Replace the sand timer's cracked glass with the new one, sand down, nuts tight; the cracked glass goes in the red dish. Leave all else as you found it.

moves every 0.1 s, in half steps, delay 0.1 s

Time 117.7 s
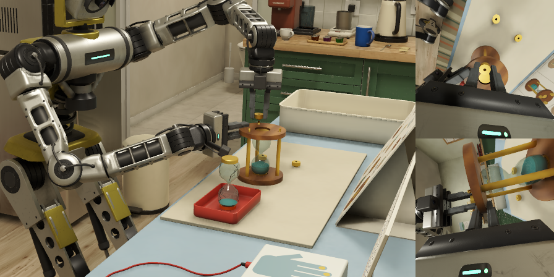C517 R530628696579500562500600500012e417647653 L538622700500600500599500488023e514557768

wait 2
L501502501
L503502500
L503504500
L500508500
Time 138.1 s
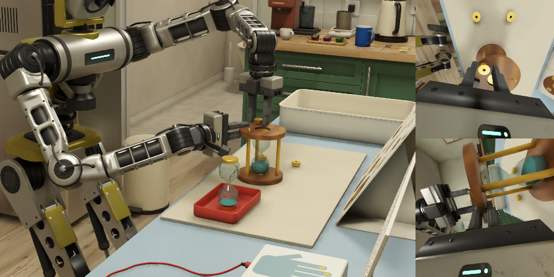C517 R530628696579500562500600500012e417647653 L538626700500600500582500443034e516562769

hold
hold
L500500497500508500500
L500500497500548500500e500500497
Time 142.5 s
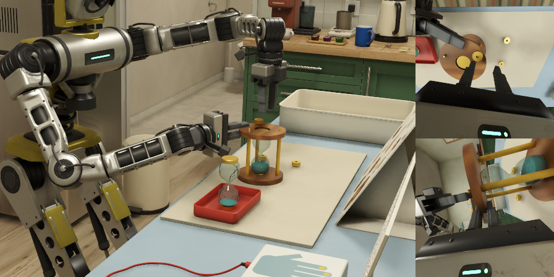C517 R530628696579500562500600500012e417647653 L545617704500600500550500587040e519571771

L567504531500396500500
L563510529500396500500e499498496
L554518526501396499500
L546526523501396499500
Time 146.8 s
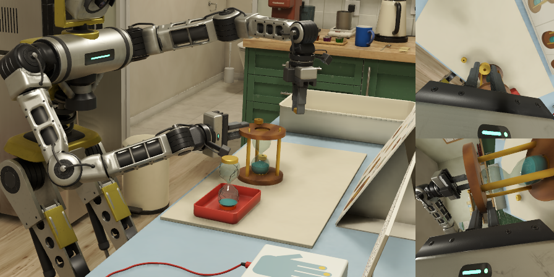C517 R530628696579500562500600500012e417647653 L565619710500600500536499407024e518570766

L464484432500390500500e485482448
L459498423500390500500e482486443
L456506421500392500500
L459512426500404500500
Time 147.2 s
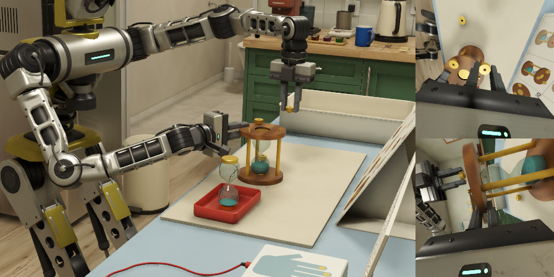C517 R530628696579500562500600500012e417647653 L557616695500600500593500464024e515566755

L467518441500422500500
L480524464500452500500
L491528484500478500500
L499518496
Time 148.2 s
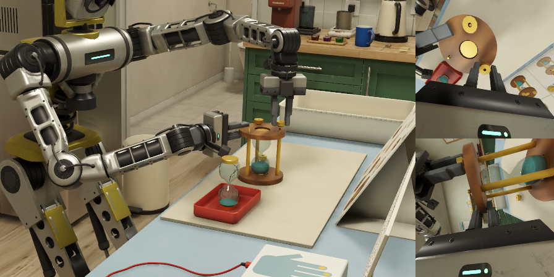C517 R530628696579500562500600500012e417647653 L551622684500600500599500513024e511569745

L501504501
L501508501
L500510500
L500512500
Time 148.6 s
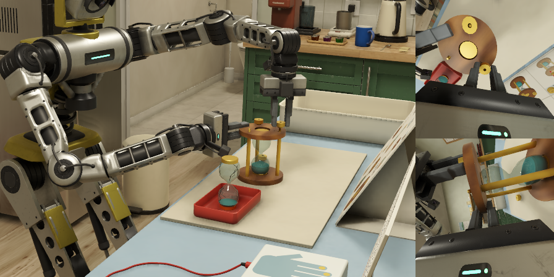C517 R530628696579500562500600500012e417647653 L551623685500600500599500514024e512569745

L500512500
hold
hold
L500504500500550500500
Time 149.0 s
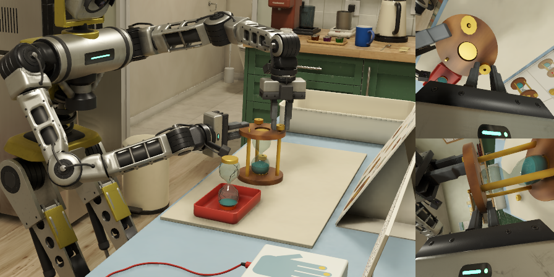C517 R530628696579500562500600500012e417647653 L551625685500600500599500514024e512570746

L500504500500598500500
L500504500500614500500
L500504500500616500500
L500504500500618500500
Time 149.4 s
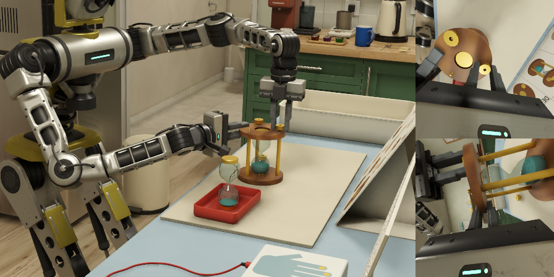C517 R530628696579500562500600500012e417647653 L551625685500600500591500459024e513570746

L500504500500618500500
L500504500500618500500
L500504500500618500500
L500504500500616500500
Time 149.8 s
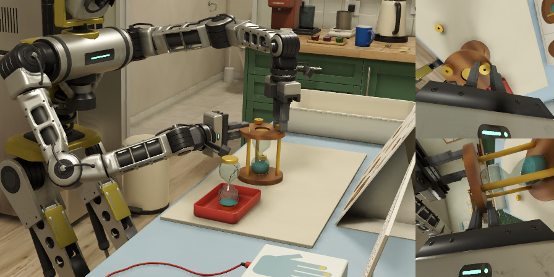C517 R530628696579500562500600500012e417647653 L551625685500600500526500404024e513572746

L500502500500616500500
L500502500500618500500
L500502500500618500500
L500502500500616500500
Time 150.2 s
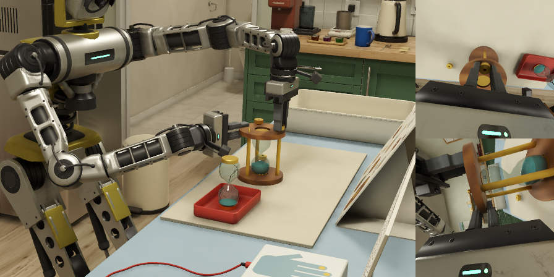C517 R530628696579500562500600500012e417647653 L551625685500600500443500418024e513573747

L500502500500616500500
L500502500500616500500
L500502500500616500500
L500502500500616500500
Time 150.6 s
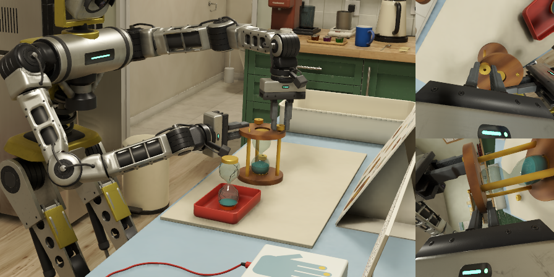C517 R530628696579500562500600500012e417647653 L551625685500600500400500492024e514574747

L500502500500616500500e500498497
L500502500500616500500
L500502500500616500500
L500502500500616500500
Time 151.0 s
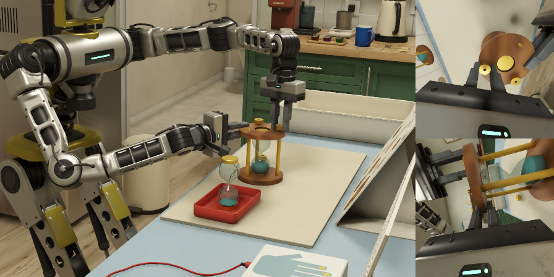C517 R530628696579500562500600500012e417647653 L551625685500600500430500571024e514574747

L500502500500614500500
L500502500500614500500
L500502500500616500500
L500502500500616500500
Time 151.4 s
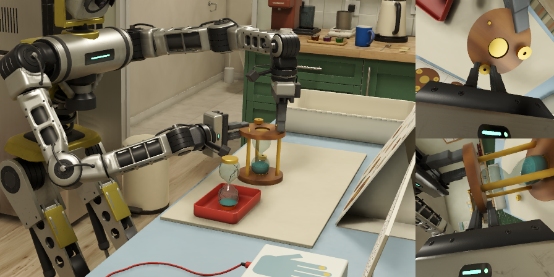C517 R530628696579500562500600500012e417647653 L551625685500600500509500600024e514575747

L500502500500608500500
L500502500500568500500
L500502500500524500500
hold
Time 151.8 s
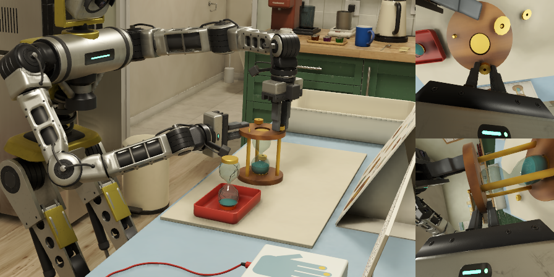C517 R530628696579500562500600500012e417647653 L551625685500600500573500569024e514576747

hold
L500502500500500500510
hold
hold
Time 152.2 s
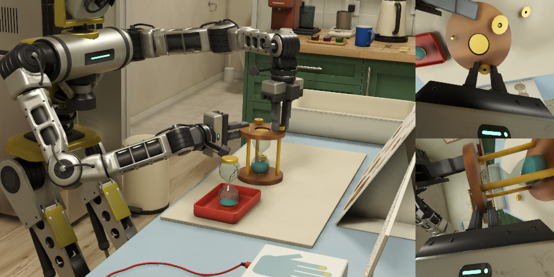C517 R530628696579500562500600500012e417647653 L551625685500600500574500567034e514576747

hold
L500498500500472500500
L500498500500426500500
L500500500500394500500
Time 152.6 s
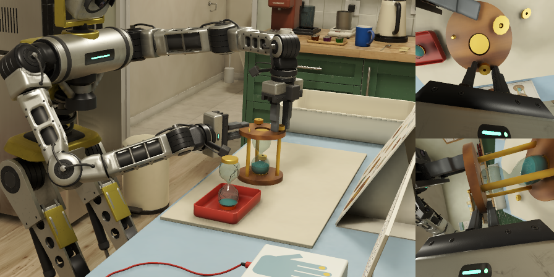C517 R530628696579500562500600500012e417647653 L551625685500600500568500573034e514576747

L500500500500384500500
L500500500500382500500
L500500500500382500500e499490499
L500500500500384500500
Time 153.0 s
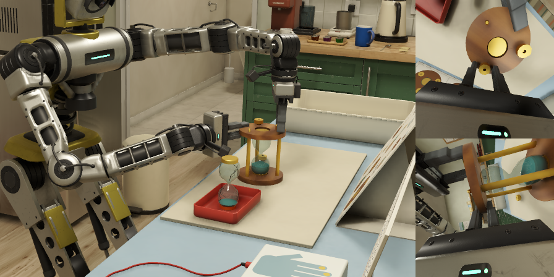C517 R530628696579500562500600500012e417647653 L551625685500600500491500600034e514576747

L500498500500384500500
L500500500500382500500
L500500500500382500500
L500500500500384500500
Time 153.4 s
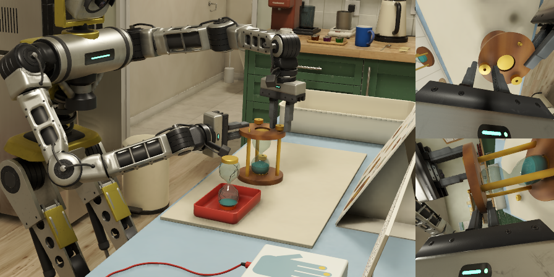C517 R530628696579500562500600500012e417647653 L551625685500600500417500556034e514574747

L500500500501384499500
L500500500501382499500
L499500499500382500500
L500500500500382500500
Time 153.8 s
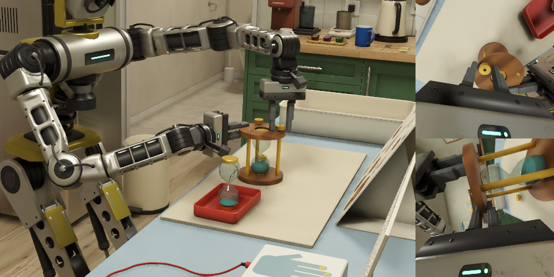C517 R530628696579500562500600500012e417647653 L551625685500600500404500472034e513574746

L500500500500382500500
L500498500500384500500
L500498500500384500500
L500500500500382500500e497488500
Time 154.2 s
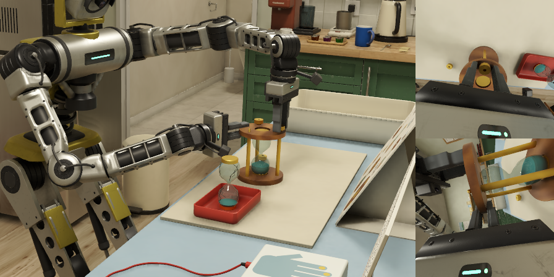C517 R530628696579500562500600500012e417647653 L551625685500600500461500408034e513573746

L500500500501382499500
L500500500501384499500
L500500500500384500500
L500500500500382500500
